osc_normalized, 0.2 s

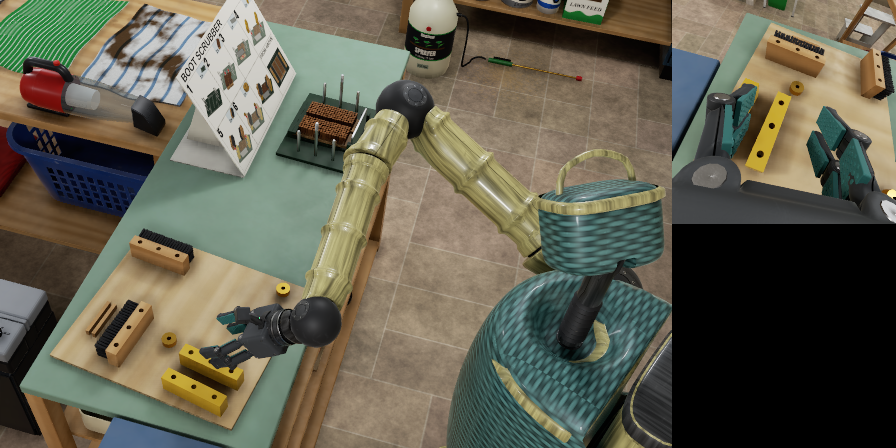R 558 307 125, 71 30 -64, 38 -92 0, 67. Camera -99 867 1417, 40 -53 -75, -76 -65 5

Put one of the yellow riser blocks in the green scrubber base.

[-0.082, 0.238, -0.026, 0.017, -0.057, -0.145, -0.21]
